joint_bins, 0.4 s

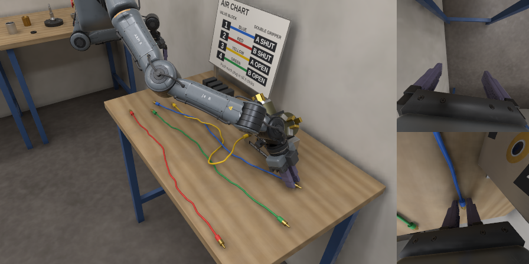R joints 10 53 17 46 -43 -36 80, 420 -808 19, 32 -35 -88, 88 46 14, 21. L joints -27 7 -13 133 0 -105 105, 258 191 42, 0 0 -100, -100 -1 0, 94. Torso joints 506. Base. Camera -115 -1340 747, 30 74 -61, 93 -38 -1

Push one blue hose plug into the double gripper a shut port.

131 130 120 128 131 117 126 56 128 128 128 128 128 128 128 255 128 128 128 128
